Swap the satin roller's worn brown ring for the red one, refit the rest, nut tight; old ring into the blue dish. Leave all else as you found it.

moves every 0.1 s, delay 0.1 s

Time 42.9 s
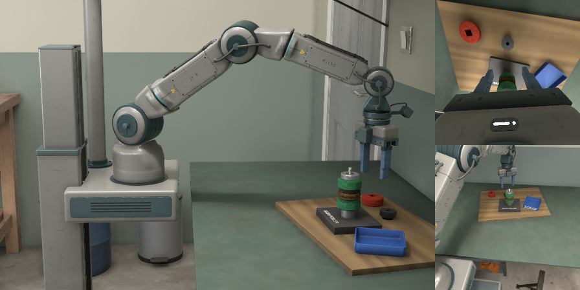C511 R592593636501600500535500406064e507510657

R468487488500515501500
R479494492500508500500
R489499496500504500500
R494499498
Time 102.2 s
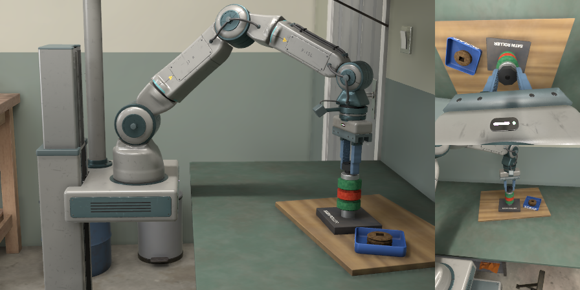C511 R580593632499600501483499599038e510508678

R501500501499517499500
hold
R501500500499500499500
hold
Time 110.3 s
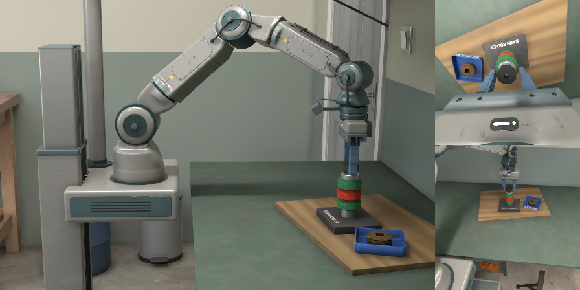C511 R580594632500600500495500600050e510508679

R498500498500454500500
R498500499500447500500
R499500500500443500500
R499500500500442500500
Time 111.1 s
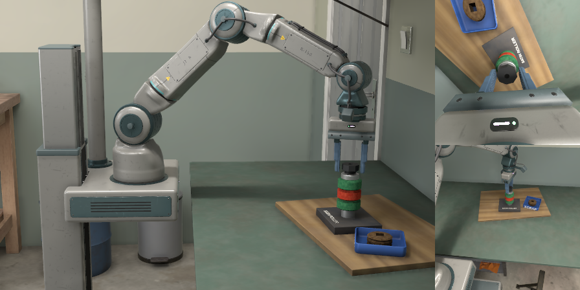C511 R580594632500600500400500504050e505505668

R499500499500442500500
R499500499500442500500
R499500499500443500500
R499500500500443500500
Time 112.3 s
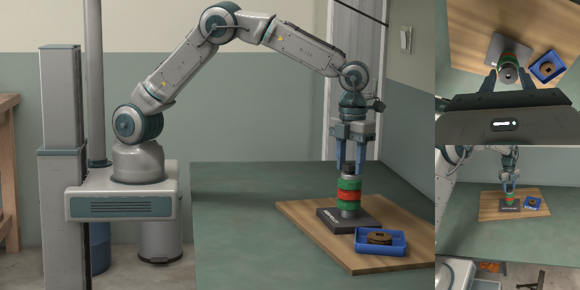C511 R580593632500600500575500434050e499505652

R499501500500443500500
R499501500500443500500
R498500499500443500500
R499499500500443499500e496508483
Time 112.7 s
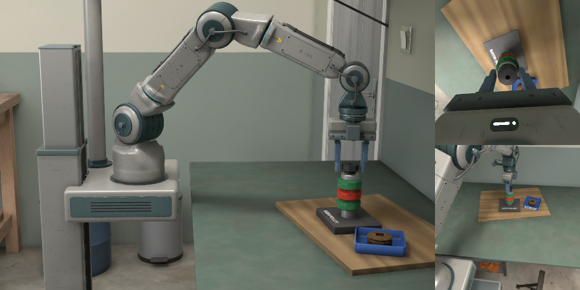C511 R580594632500600500600500510050e497507647

R499500500500449499500
R499500499500458500500
R499500500500474500500
hold
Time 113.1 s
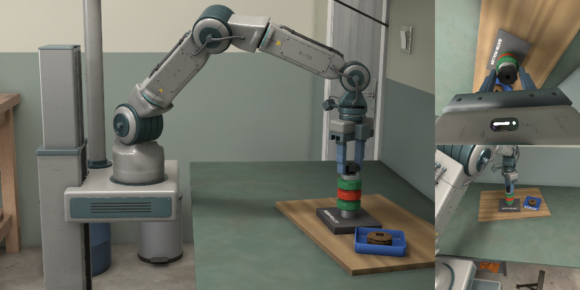C511 R580593632500600500572500569050e496509642

hold
R499500500500501500460
R499500500500500500460
R499500500500500500460
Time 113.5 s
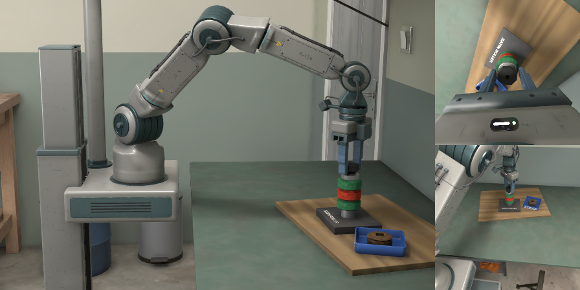C511 R580594632500600500569500572050e496509642

hold
hold
R499500500500500500490
R499500500500503500490
R499500500500517500490
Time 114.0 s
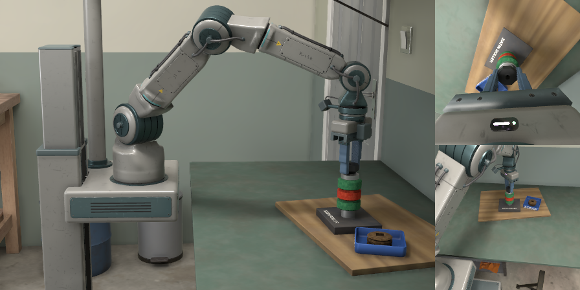C511 R580594632500600500569500572038e496509642

R499500500500532500500
R499500500500546500500
R499500500500553500500
R499500500500557500500
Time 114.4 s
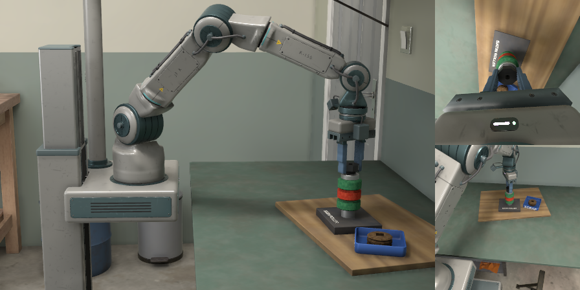C511 R580594632500600500595500530038e497507646

R499500500500557500500
R498500500501558500500
R498500500501558500500
R498500500500558500500
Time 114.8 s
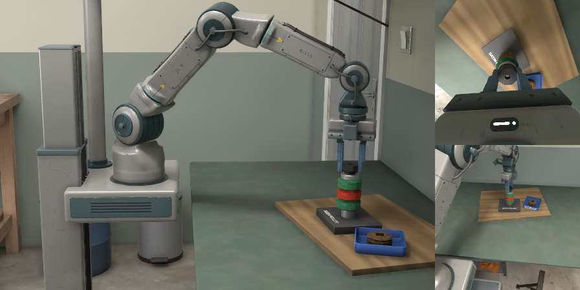C511 R580594632500600500587500451038e499505652

R498500500501557500500
R497500500501557500500
R497500500501557500500
R497500500501558500500
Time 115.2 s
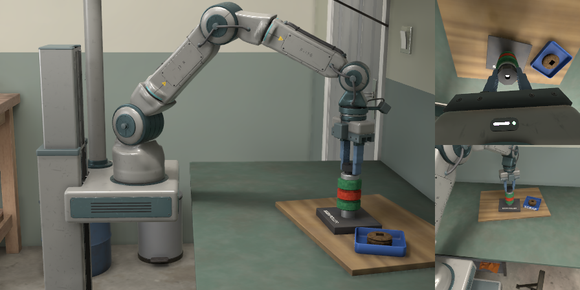C511 R581594632500600500524500403038e501505658

R497500501501558500500
R497500501501558500500
R497500501501557500500
R497500501501557500500
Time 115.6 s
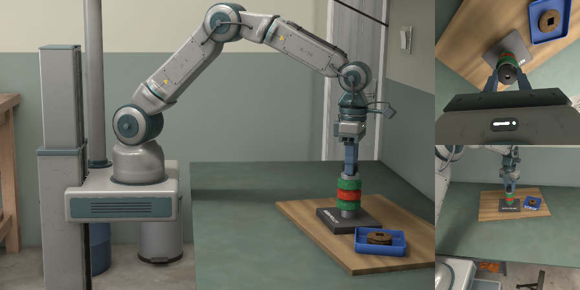C511 R580594632500600500445500416038e504505663

R497500502501557500500
R497500502501558499500e505501510
R498500502501558499500
R498500502501557499500
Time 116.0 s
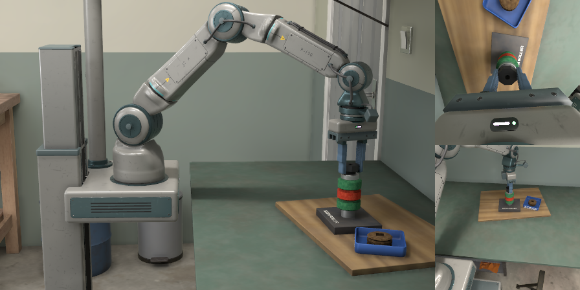C511 R580594631499600500401499483038e506505668

R498500502500557499500
R499500502500558499500
R499500502500558499500
R499500502500557499500
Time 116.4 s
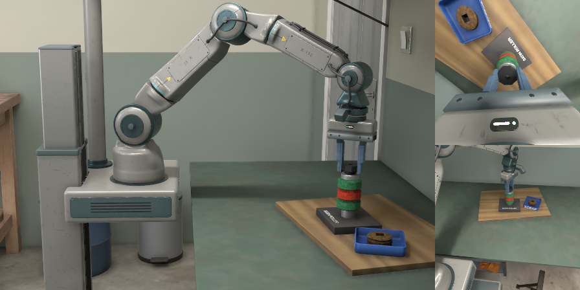C511 R580594632499600500420499560038e508507674

R500500501500556499500
R500500501500551499500
R500500501500543499500
R500499501499526499500
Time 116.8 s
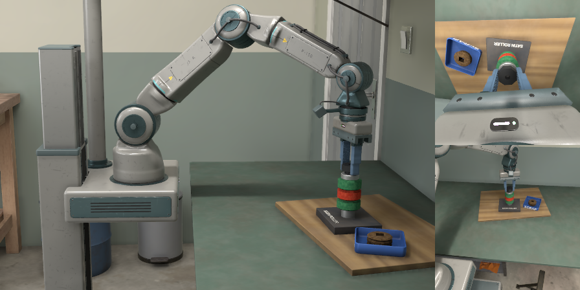C511 R580594632499600501483499599038e511508679

hold
hold
hold
R500499500499499499512
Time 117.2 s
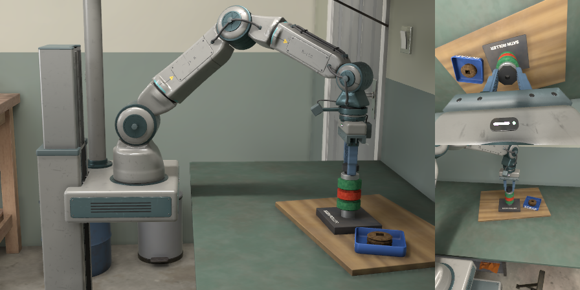C511 R580594632499600501499499600038e511508679

hold
R500500500
hold
R499501500500491500500
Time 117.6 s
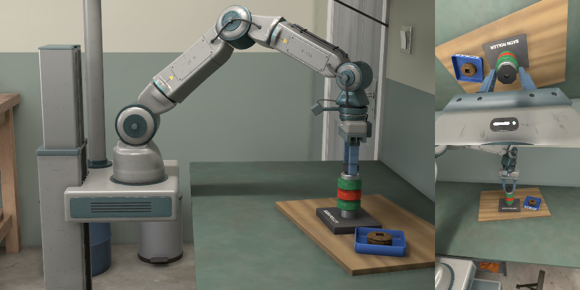C511 R580594632500600500498500600050e511508680

R498500499500476500500
R498500498500460500500
R499500499500450500500
R500500500500444500500
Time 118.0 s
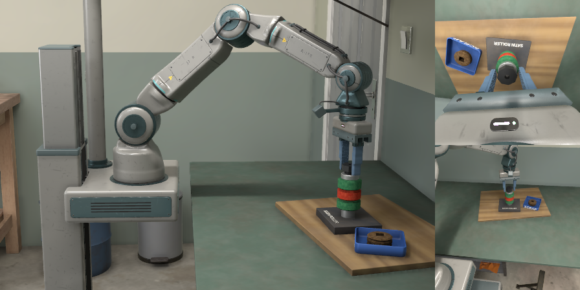C511 R580594632500600500451500587050e509507676

R499500500500443500500
R499500500500443500500
R499500500500443500500
R499500500500442500500
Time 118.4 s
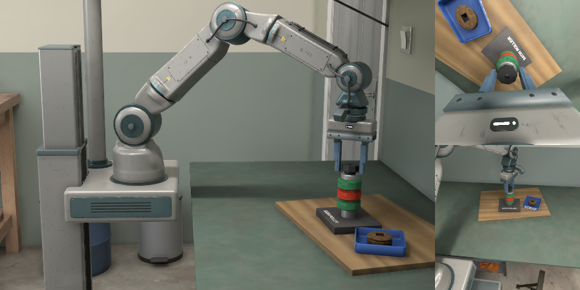C511 R580594632500600500403500524050e507505671

R499500500500442500500
R499500500500442500500
R499500500500443500500
R499499499500443500500
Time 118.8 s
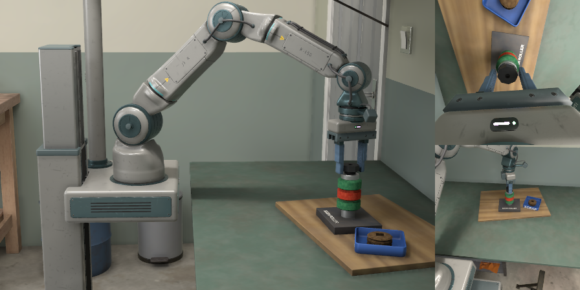C511 R580594632500600500416500445050e504505665

R499500499500443500500
R499500499500442500500
R498500500500442500500
R498500500500443500500
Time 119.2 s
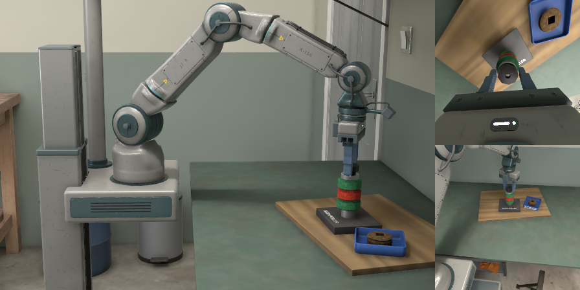C511 R580594632500600500483500401050e502504660

R499500500500443500500
R499500500500443500500
R499500499500442499500
R499500499500442499500e495504483
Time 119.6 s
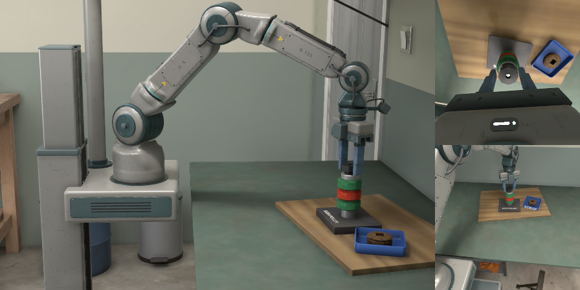C511 R580594632500600500560500420050e500505655

R499500500500443500500
R499501500500443500500
R499501500500443500500
R499500500500443499500
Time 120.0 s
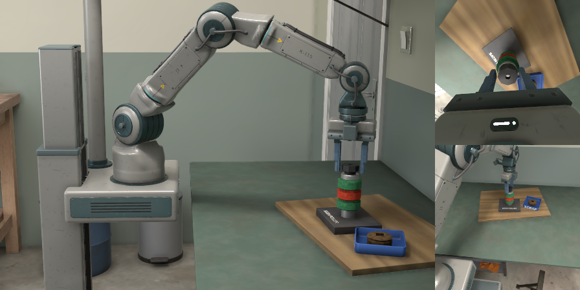C511 R580594632500600500599500489050e498506648

R499499500500442499500
R499500500500446499500
R499501500500452500500
R499500500500466500500
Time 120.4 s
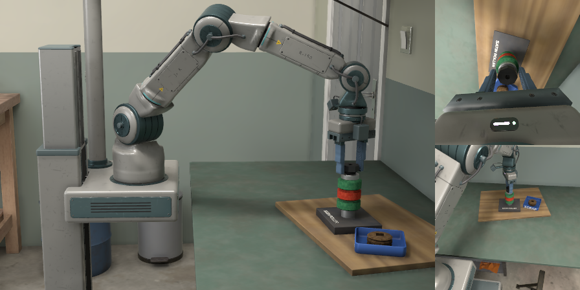C511 R580594632500600500580500561050e496508643

R499500500500483500500
hold
hold
R499500499500500500460
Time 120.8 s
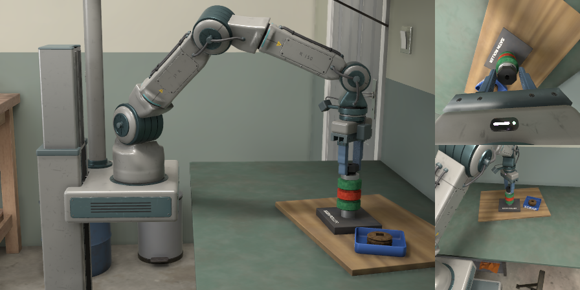C511 R580594632500600500569500572050e496509642

R499500499500500500460
R499500500500500499462
hold
R499500500500508500500
R499500500500523500500
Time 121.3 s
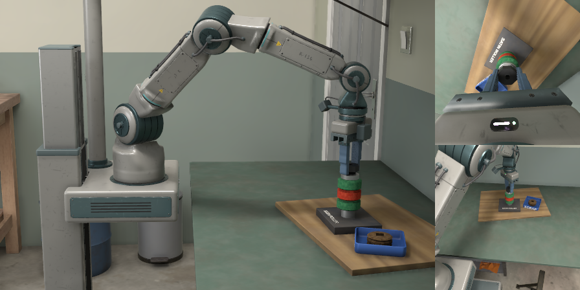C511 R580594632500600500570500572038e496508642

R499500500500537500500
R499500500500546500500
R499500500500550500500
R499500500500552500500
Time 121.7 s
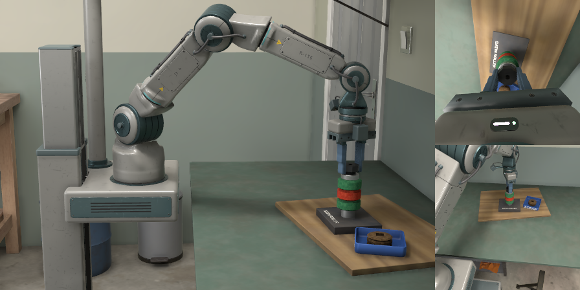C511 R580594632500600500597500525038e497507647

R499500500500552500500
R498500500500552500500
R498500500500552500500
R498500500501552500500
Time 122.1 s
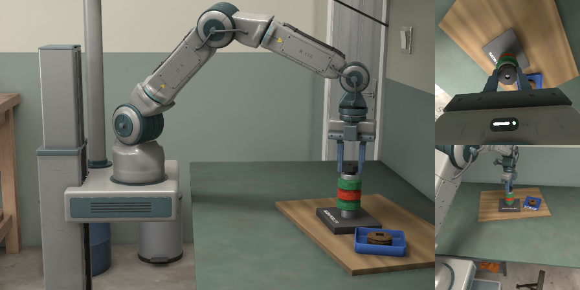C511 R580594632500600500589500453038e499505652

R498500500501552500500
R498500500500552500500e505500508
R497500500500552500500
R497500500501553500500
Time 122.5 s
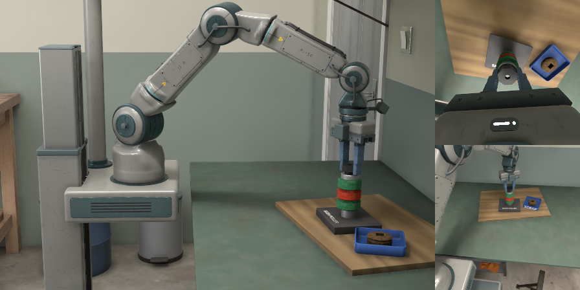C511 R580594632500600500534500406038e501505656

R497500500501553500500
R497500501500552500500
R497500501500552500500
R497500501501552500500
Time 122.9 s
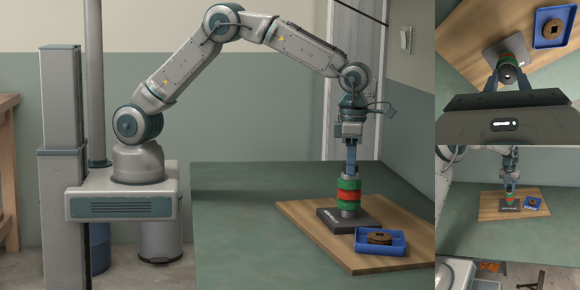C511 R580594632500600500461500408038e503505661

R497500501501552500500
R497500501500552500500
R498499502500549500500
R498499502501544500500
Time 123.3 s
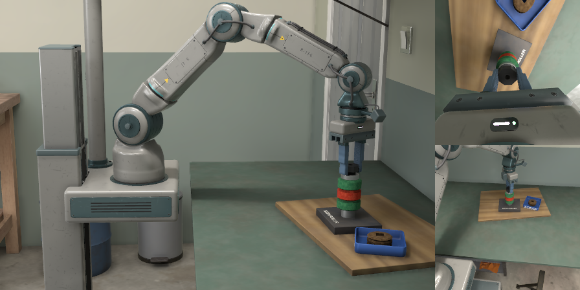C511 R580594632500600500409500458038e505505666

R498500502501538500500
R498501502500534500500
R498501502500529499500
R499502502500525499500
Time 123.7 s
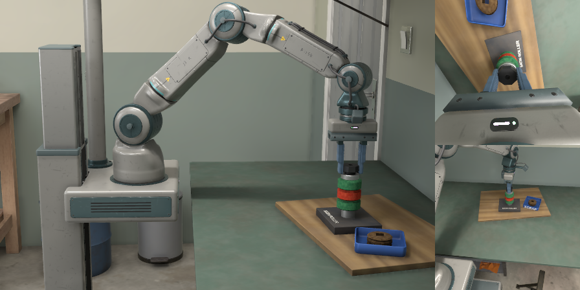C511 R580594632500600500401500510038e506505670

R499503502500520499500
R499503502500516499500
R499503502501511499500
hold
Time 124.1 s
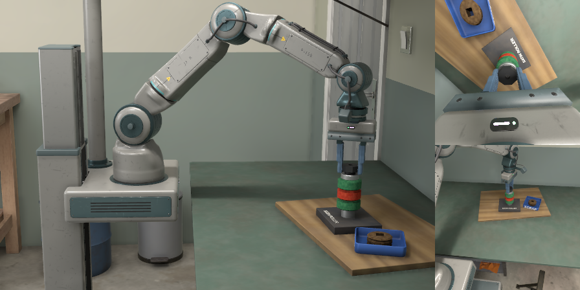C511 R580594632500600500406500535038e507506671

hold
R499503502500514499500
R499503502500526499500
R499503502500531499500
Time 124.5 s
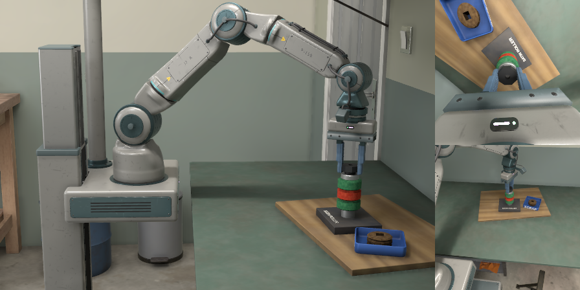C511 R580594632500600500412500547038e508506673

R499503502501528499500
R499503502501519499500
hold
hold
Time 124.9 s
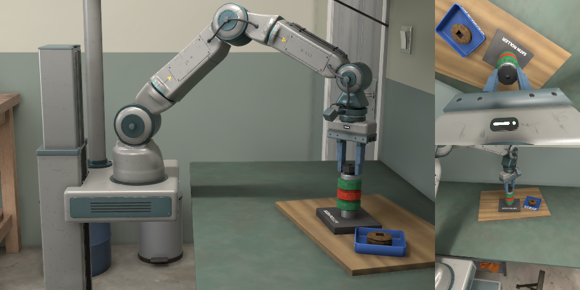C511 R580594632500600500428500569038e508506674

R499502501500505500500
R499501501500505500524
hold
R499500501
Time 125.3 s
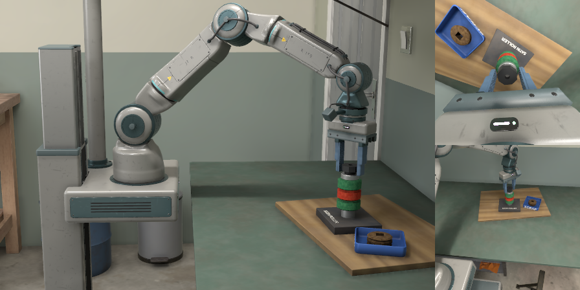C511 R580594632500600500430500571062e508506674

hold
R499498500500501500540
R499489500500500500540
R498477500500499500518
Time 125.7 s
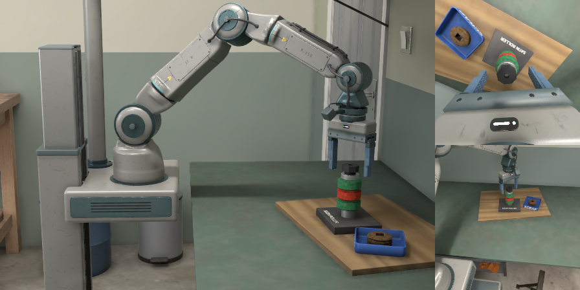C511 R580593632500600500431500572102e508506675

R493467502500495499500
R485466505500491500500
R472476510500487500500
R463488514500485500500
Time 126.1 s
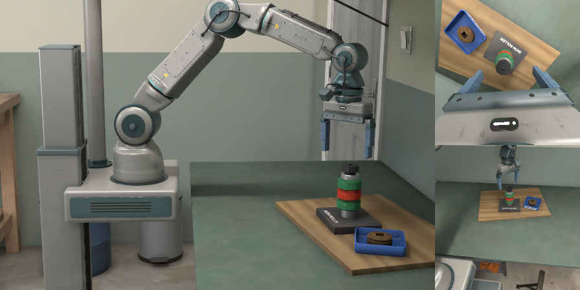C511 R574581634500600500423500564110e500499676

R464497514501488500500
R472501511501492500500
R485503506500496501500
R493501502
